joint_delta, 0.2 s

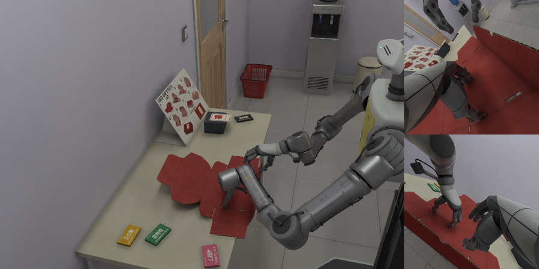R joints 22 31 -63 124 -25 -73 67, 535 -47 974, 46 10 -88, 86 19 47, 53, tips 13 17 134, 25 86 135, 6 86 135, -11 87 131. L joints 42 34 -54 95 66 -53 -35, 635 57 868, 18 -1 -98, -8 100 -3, 80, tips 11 -3 134, 25 -100 135, 6 -99 135, -11 -99 131. Torso joints 825. Base. Camera 328 1319 2064, 26 -79 -55, -96 -28 -5

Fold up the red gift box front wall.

R503499500500503495498501t500500500m500499500r500500500 L496496495483512506478498t500498501i503502500m501500501r500500500 T499 B500500500
